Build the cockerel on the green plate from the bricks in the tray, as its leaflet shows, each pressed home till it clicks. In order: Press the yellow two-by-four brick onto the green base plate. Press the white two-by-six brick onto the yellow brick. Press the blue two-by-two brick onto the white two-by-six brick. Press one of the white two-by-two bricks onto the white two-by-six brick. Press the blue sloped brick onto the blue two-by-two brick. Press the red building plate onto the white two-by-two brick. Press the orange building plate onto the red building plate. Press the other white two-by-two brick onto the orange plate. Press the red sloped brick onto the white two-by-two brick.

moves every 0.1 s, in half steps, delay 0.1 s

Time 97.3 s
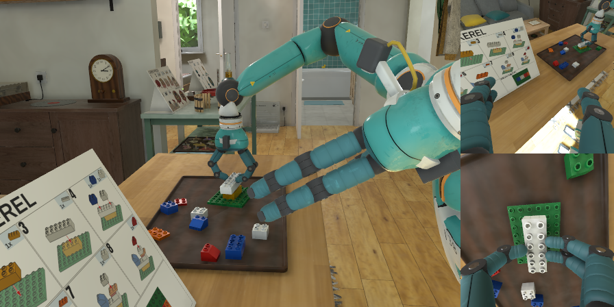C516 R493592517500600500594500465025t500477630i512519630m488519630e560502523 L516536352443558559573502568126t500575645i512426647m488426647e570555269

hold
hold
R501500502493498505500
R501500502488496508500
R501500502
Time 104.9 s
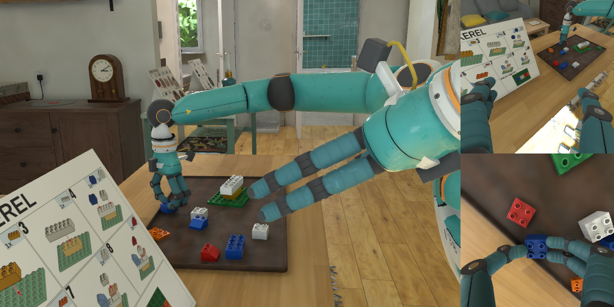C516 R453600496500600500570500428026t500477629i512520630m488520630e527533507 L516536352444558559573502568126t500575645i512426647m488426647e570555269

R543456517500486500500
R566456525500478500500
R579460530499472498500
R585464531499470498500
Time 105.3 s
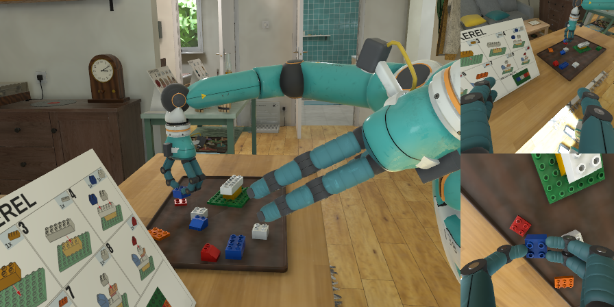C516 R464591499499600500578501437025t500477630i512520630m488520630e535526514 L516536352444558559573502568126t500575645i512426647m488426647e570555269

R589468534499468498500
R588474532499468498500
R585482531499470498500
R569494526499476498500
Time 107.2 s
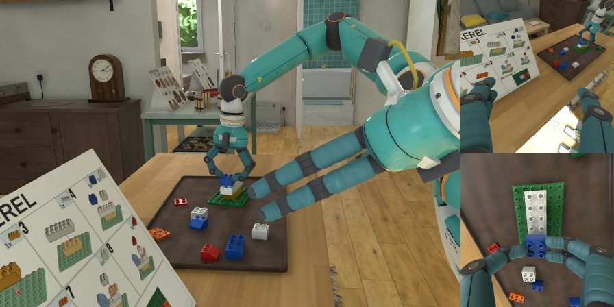C516 R490588509490599504594511468025t500477630i512519630m488519630e562499522 L516536352443558559573502568126t500575645i512426647m488426647e570554269

R500502500
hold
hold
R500508500
R500514500
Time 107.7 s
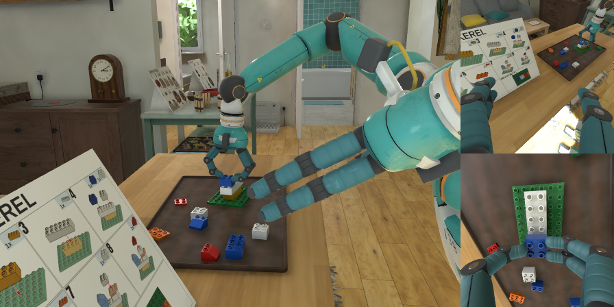C516 R490589509490599503594511467025t500477630i512520630m488520630e562499522 L516536352443558559573502568126t500575645i512426647m488426647e570554269

R502520499502500499500
R502526499
R502522499
hold
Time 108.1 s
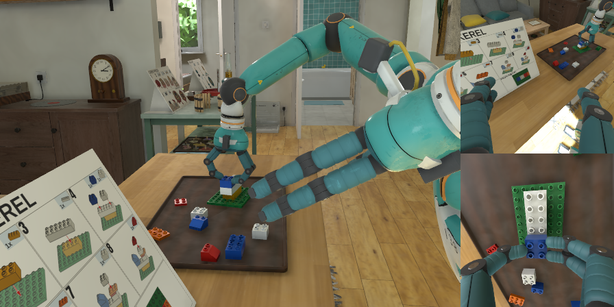C516 R490590509489599505594512467026t500477629i512520630m488520630e561500522 L516536352443558559573502568126t500575645i512426647m488426647e570554269

R502514499
R500506500496500498500
R500500500
R500496500
R500496500
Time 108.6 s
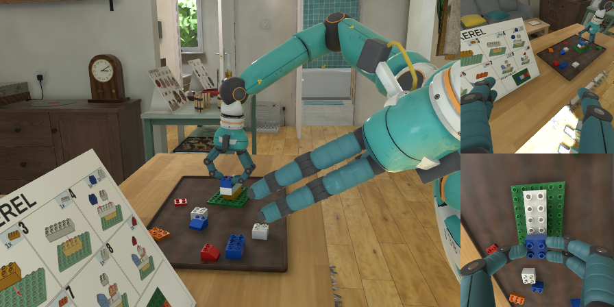C516 R490590509490599503594511467025t500477629i512520630m488520630e562499522 L516536352444558559573502568126t500575645i512426647m488426647e570555269

hold
R500498500
hold
hold
R500500500t500507497i500494498m500494498
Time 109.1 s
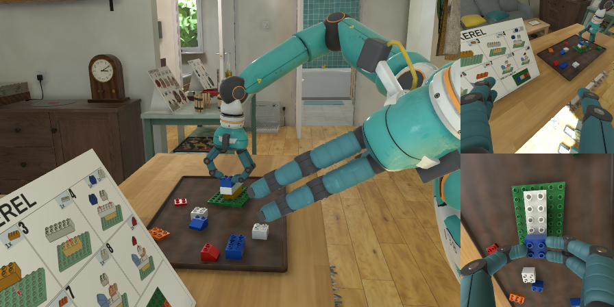C516 R490589509490599503594510467025t500477630i512520630m488520630e562499522 L516536352443558559573502568126t500575645i512426647m488426647e570554269

R500502500t500500499i500499500m500499500
Rt500499500i500502500m500502500
R500500500t500497500i500503500m500503500
R500498500t500496500i500505500m500504500
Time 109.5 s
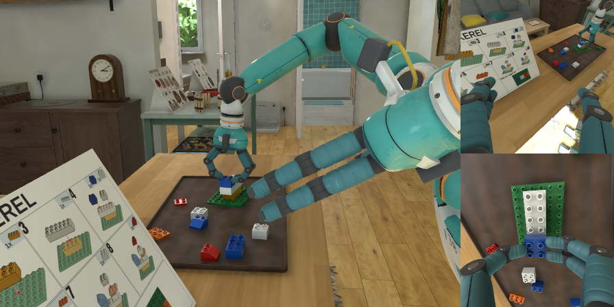C516 R490589509490599503594510467027t500476630i512520630m488520631e562499522 L516536352443558559573502568126t500575645i512426647m488426647e570554269

R500494500t500493500i500508500m500508500
R499484498
R497476495t500497500e507502503
R484482477501498497500
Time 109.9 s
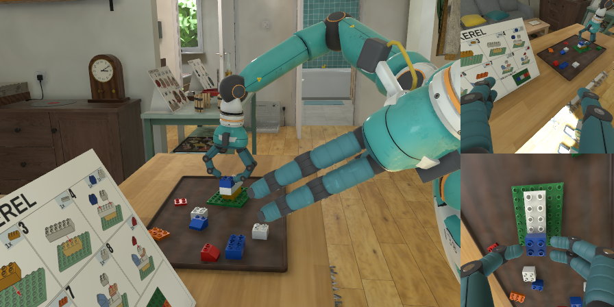C516 R490588509490599503594510467040t500470630i512527630m488527631e562499522 L516536352443558559573502568126t500575645i512426647m488426647e570554269

R467492455499498496500
R451504436500498493500
R445514424499496491500t500501500
R446522421498496489500
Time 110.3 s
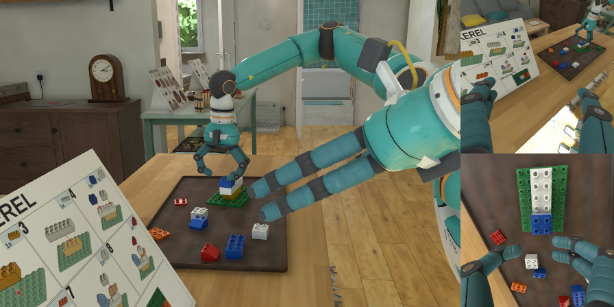C516 R484585501493600502595507468043t500469630i512529630m488529631e556506523 L516536352443558559573502568126t500575645i512426647m488426647e570555269

R449528426497496492500
R463532446498498494500
R478530469
R491522487
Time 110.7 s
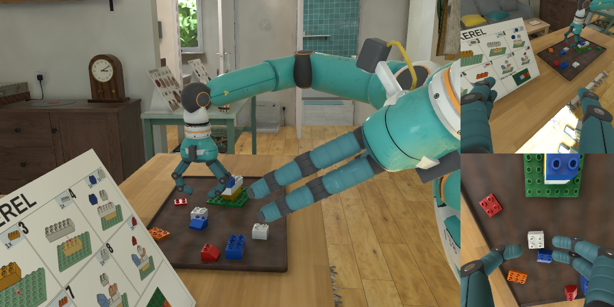C516 R474591486500600500596500471042t500470630i512529630m488529631e540522518 L516536352443558559573502568126t500575645i512426647m488426647e570554269

R498512497
R500506500
hold
hold
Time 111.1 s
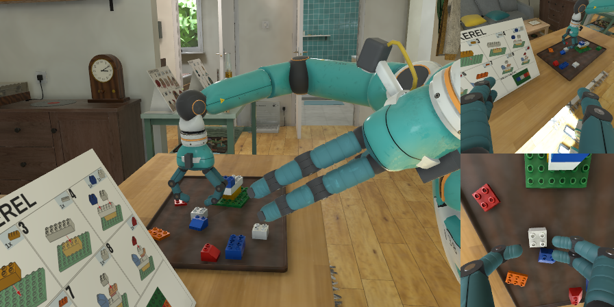C516 R472594484500600500596500471042t500470630i512529630m488529631e538524517 L516536352443558559573502568126t500575645i512426647m488426647e570555269

hold
R500518500
R500530500
R501516502
